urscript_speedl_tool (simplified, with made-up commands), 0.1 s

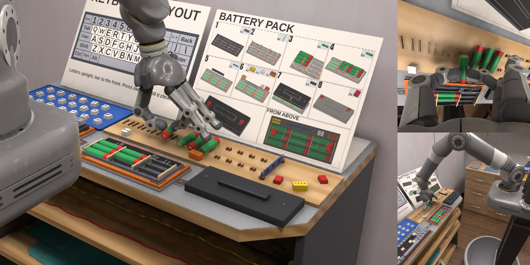R -57 544 1144, 19 98 -6, 91 -20 -37, 10, tips 0 -18 158, 30 104 173, 0 15 160, -30 100 174. Base. Camera 589, 1 43 90, 100 -2 0

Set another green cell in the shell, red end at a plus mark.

speedl(in_tool([-0.163, -0.085, -0.017, 0.07, 0.39, -1.63]), a=5)
rq_move(255)
set_thumb([0.000, 0.000, 0.000])
set_index([0.000, 0.000, 0.000])
set_middle([0.000, 0.000, 0.000])
set_ring([0.000, 0.000, 0.000])
set_base([0.000, 0.000, 0.00])
